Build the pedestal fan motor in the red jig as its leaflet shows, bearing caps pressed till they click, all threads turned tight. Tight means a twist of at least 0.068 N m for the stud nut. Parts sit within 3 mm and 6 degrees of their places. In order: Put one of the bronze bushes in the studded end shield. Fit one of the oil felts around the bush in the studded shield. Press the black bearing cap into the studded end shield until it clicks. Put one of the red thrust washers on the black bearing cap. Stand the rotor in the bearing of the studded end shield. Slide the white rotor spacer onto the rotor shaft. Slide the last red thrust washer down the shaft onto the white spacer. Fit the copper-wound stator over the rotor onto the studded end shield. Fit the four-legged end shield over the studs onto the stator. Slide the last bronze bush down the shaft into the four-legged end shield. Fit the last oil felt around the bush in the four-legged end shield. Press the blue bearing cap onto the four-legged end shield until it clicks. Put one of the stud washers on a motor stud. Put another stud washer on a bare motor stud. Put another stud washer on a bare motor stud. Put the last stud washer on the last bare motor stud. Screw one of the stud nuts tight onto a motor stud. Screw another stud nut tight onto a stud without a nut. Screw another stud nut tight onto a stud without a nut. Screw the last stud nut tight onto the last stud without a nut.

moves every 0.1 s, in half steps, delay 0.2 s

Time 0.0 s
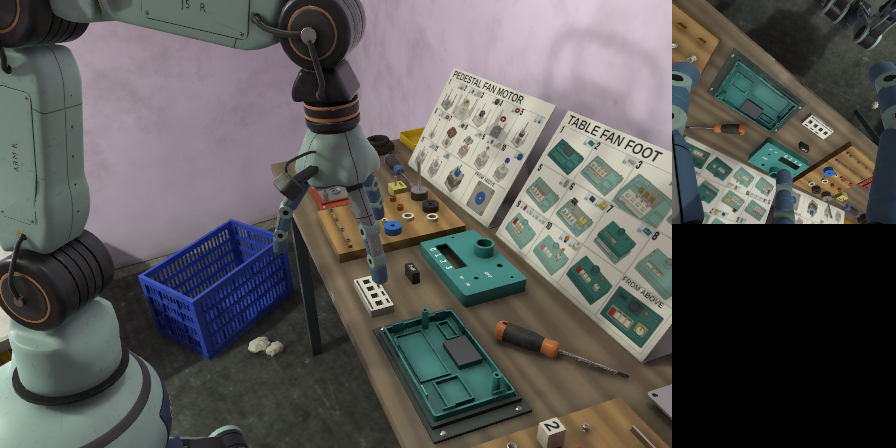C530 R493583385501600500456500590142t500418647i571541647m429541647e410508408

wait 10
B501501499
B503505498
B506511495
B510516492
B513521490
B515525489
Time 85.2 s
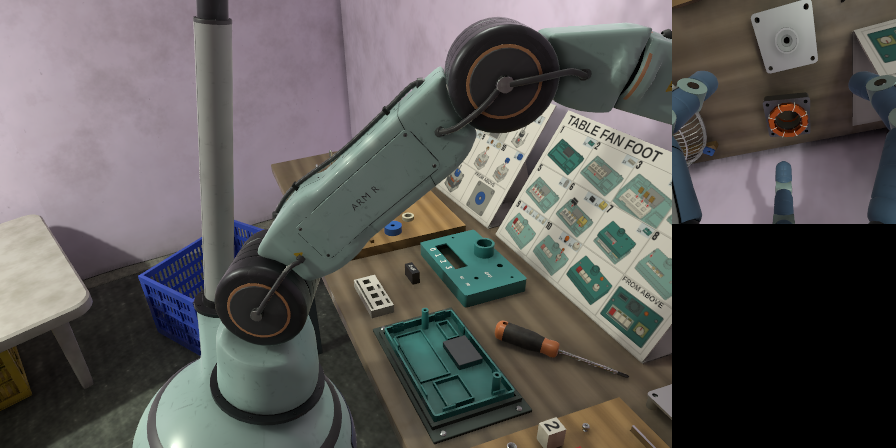C530 R619617369500600501547499588119t500432647i558533646m442533646e536535383

hold
R512498502500502500500
R526498502500506500500
R546516505500508500500
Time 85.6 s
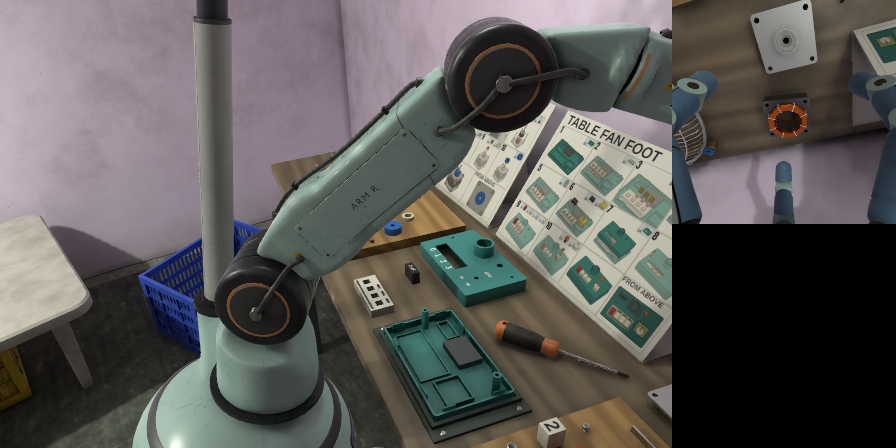C530 R620617369500600501547499588119t500432647i558533646m442533646e536535383

R560538505500510500500
R570556507498514500500
R568564507498514500500
R550566505500512498500
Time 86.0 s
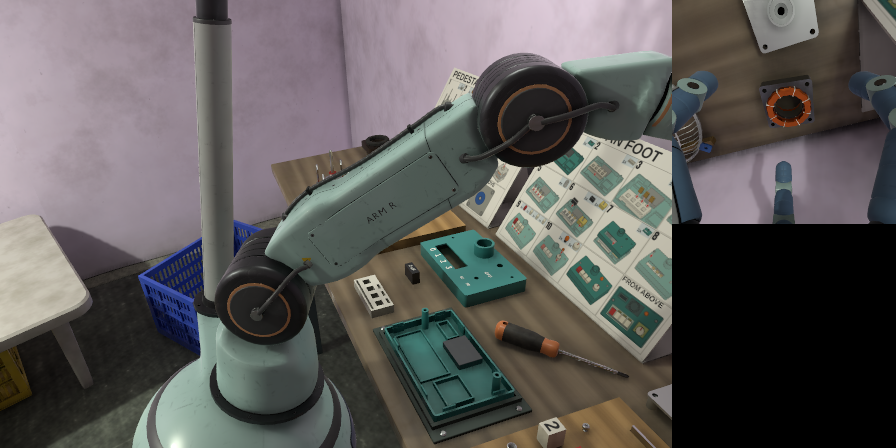C530 R630622370500600501553499585119t500432647i558533646m442533646e543545382

R530562502500510498500
R514548500
R504534500
R500518500
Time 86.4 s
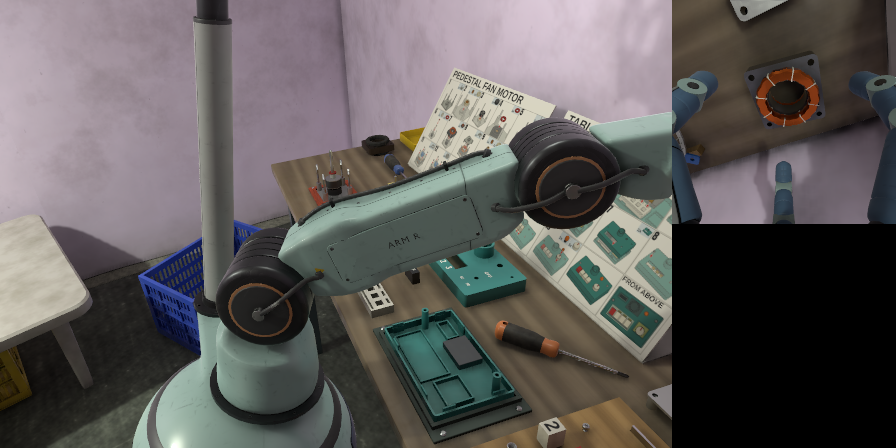C530 R640636371500600501560500580119t500432647i558533646m442533646e554565381

hold
hold
hold
R502510500
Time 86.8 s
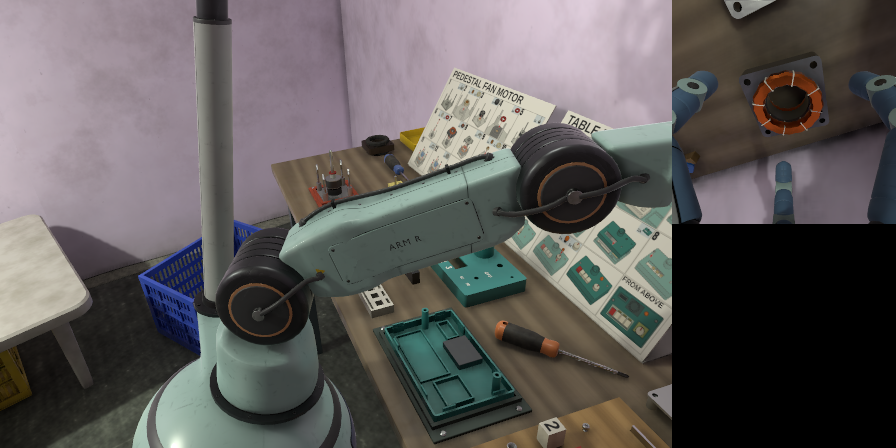C530 R640639371500600501560500580119t500432647i558533646m442533646e554565381

R502524500
R500538500
R500542500
R500538500
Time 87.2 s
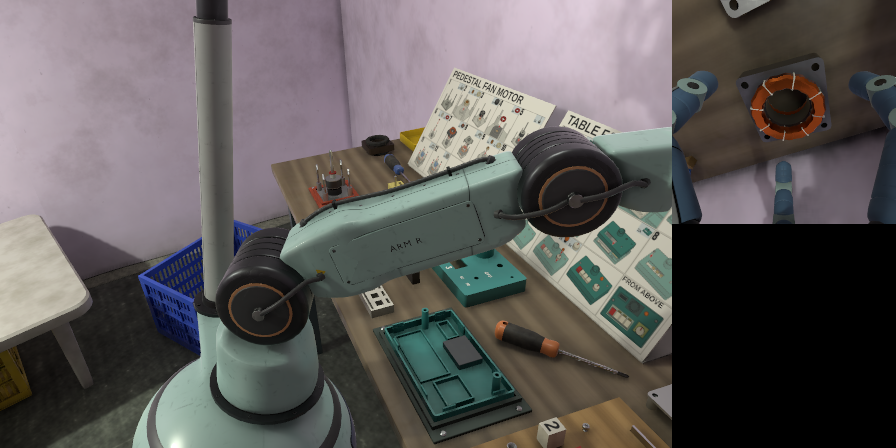C530 R640642371500600501560500580119t500432647i558533646m442533646e555566381

R500528500
R500512500500500498500
hold
R500500500
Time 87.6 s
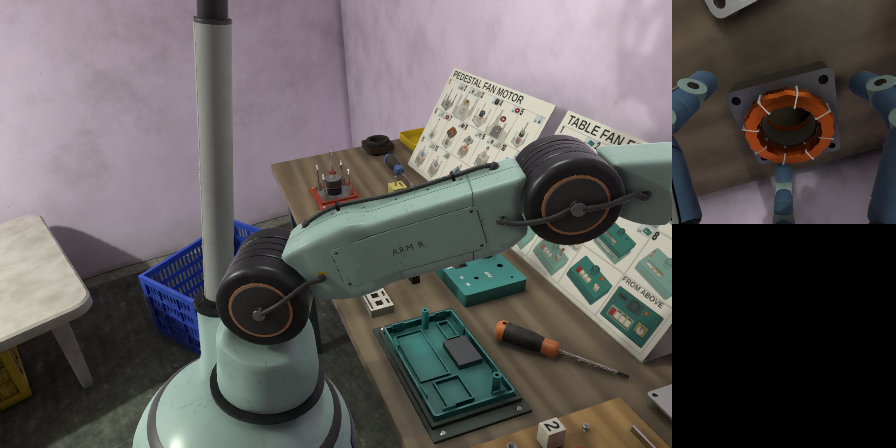C530 R640650371500600501560499580119t500432647i558533646m442533646e556569381

Rt500508500i494497500m506497500
Rt500514500i489494500m511494500
Ri489494500m511494500
Ri489494500m511494500
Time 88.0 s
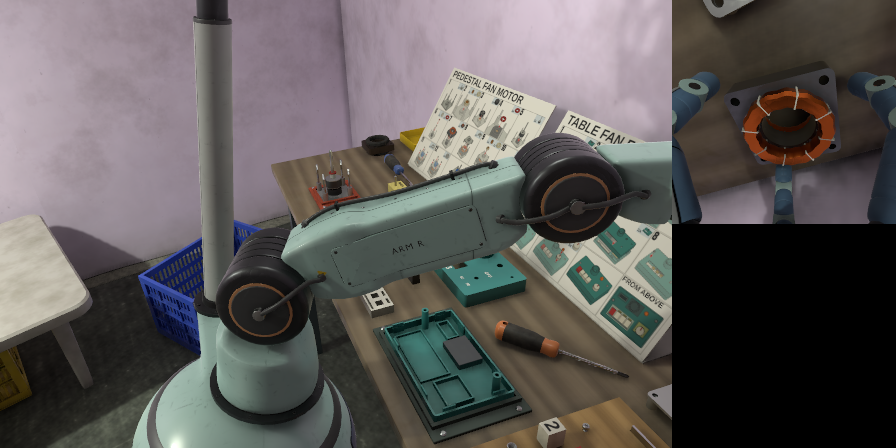C530 R640650371501600501560499580107t500439647i553531646m446531646e556568381

Rt500493500i494497500m506497500
Rt500501501i491495500m509495500
Rt500514500i479487497m521488497
Rt500527497i466480491m534481491
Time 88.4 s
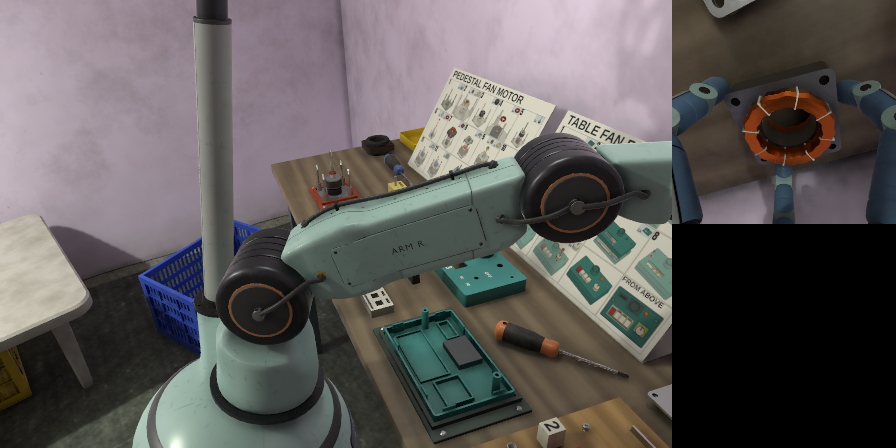C530 R640650371501600501560499580096t500440647i546527646m454527646e556568381

Rt500526497m534481491
Rm533481491
Rt500524498
Rm532480491
hold
R500498498
R500488498
R498474500
R500454500
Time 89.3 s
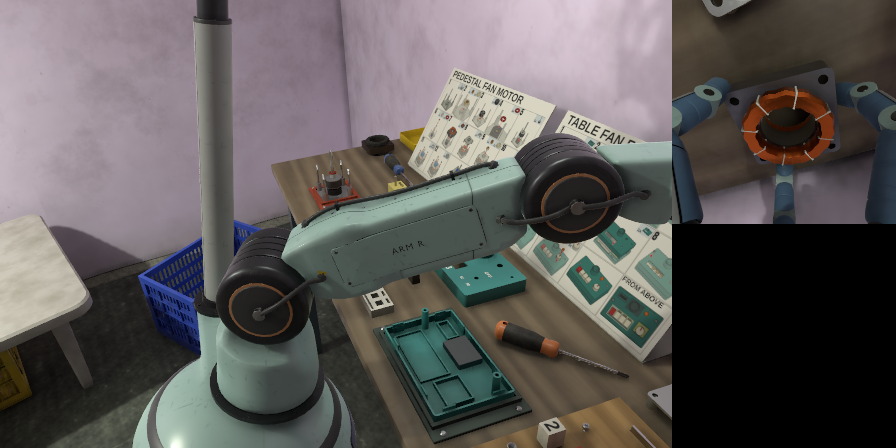C530 R640649371501600501560499580090t500442647i544526647m456526646e556568381

R500438500
R500416500
R498404502
R484408506
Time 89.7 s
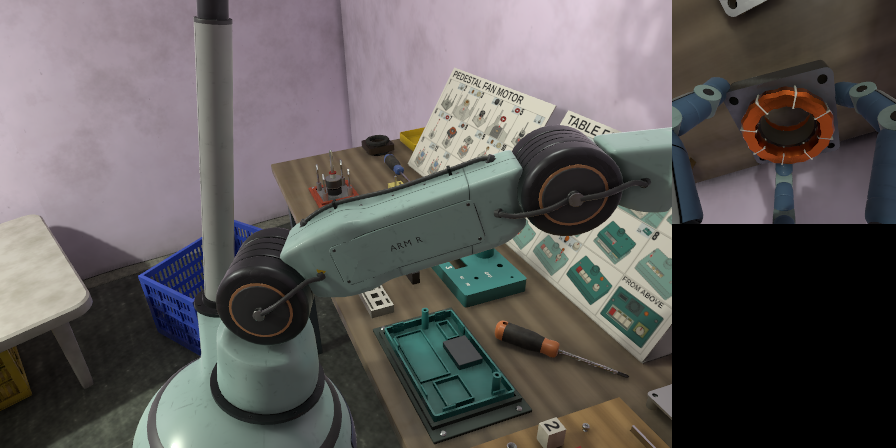C530 R640638371501600500560499580090t500442647i544526647m456525646e554564381

R466418510500498500500
R440430519
R418444529500498500500
R405458535500496500500
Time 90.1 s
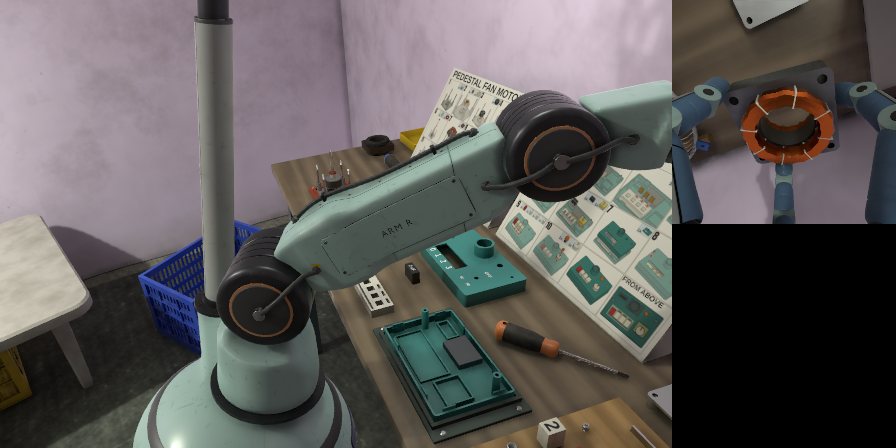C530 R633621374501600500559499580090t500442647i544526647m456525646e547549383

R405466539
R407470543500498502500
R409472547500498502500
R411476551500496502500
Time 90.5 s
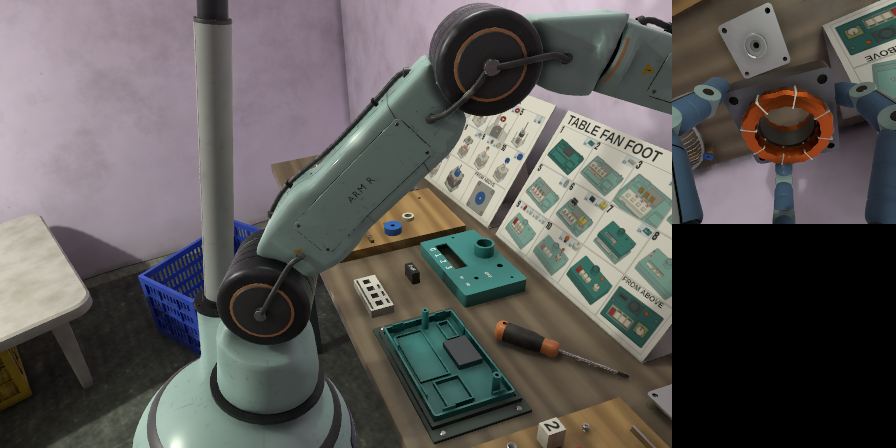C530 R615615381502600500558499582090t500442647i544526647m456525646e533532387

R413478555
R415480561502498502500
R419482565502498502500
R423484569500496502500
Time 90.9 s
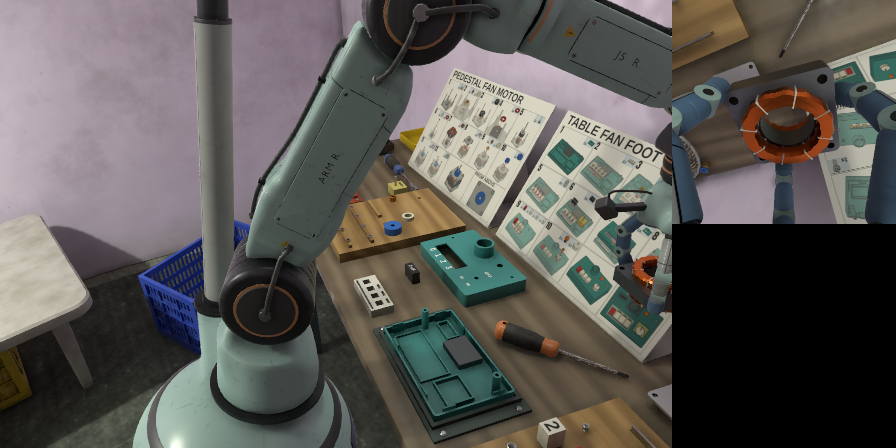C530 R596611392502600500556499583090t500442647i544526647m456525646e516519392

R427484573
R433486577502498500500
R437488581502498500500
R441488585
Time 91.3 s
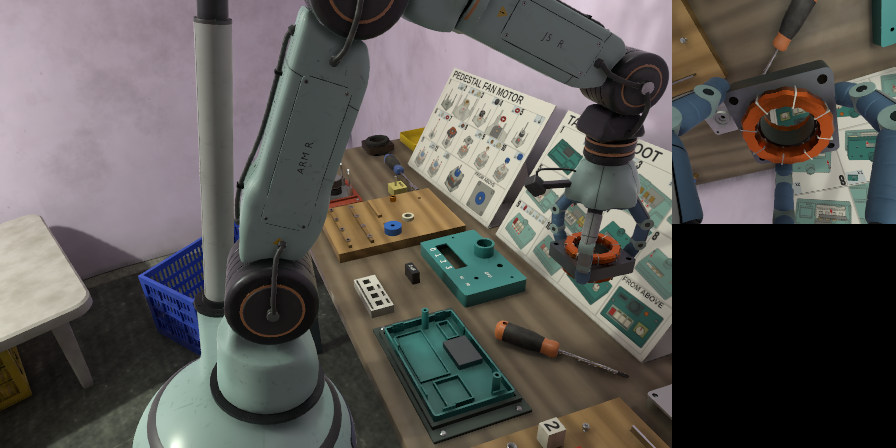C530 R579609408501600500555499584090t500442647i544526647m456525646e501512395

R447488589500496502500
R453490593
R457492597502498500500
R463492597502498500500
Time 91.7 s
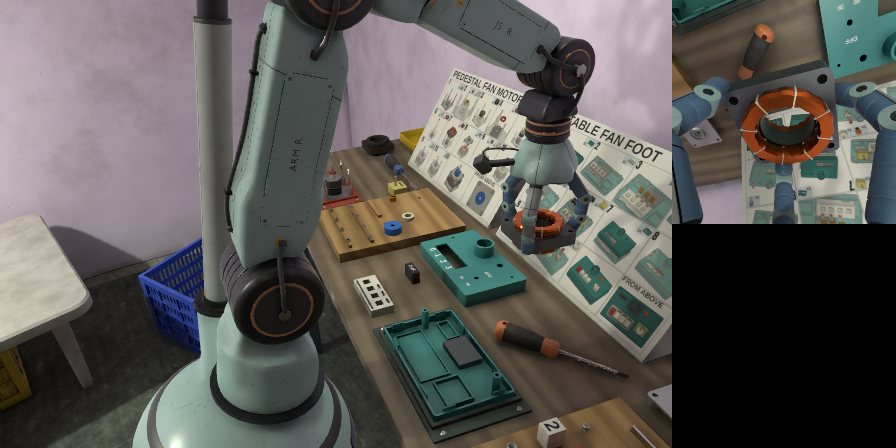C530 R565608429501600499553500585090t500442647i544526647m456525646e492509397

R469492598502496502500
R473494602
R478496604502498500500
R482496606502498500500
